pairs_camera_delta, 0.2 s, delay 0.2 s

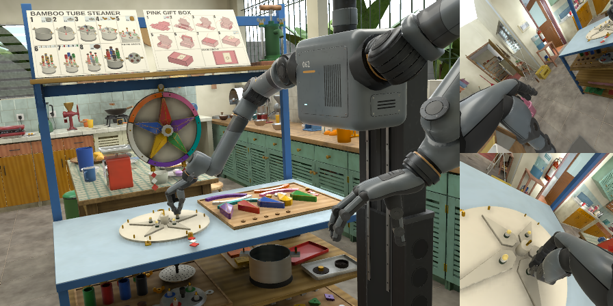R -210 229 1679, 7 98 18, -96 2 28, 0, tips 17 40 123, 24 50 124, 6 49 124, -13 41 63. L 250 147 769, -13 97 20, 99 15 -7, 96, tips 17 13 122, 29 -106 123, 6 -107 125, -18 -107 121. Base. Camera 1381, -7 -98 -18

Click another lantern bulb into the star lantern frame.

R: position x=-4 y=-11 z=-40 rotation rx=+0.0 ry=+0.1 rz=+0.1 thumb thumb_x=+1 thumb_y=+8 thumb_z=-3 index index_x=+0 index_y=-3 index_z=-1 middle middle_x=+0 middle_y=-2 middle_z=-1 ring ring_x=+0 ring_y=-1 ring_z=+1 | L: position x=+0 y=+0 z=+0
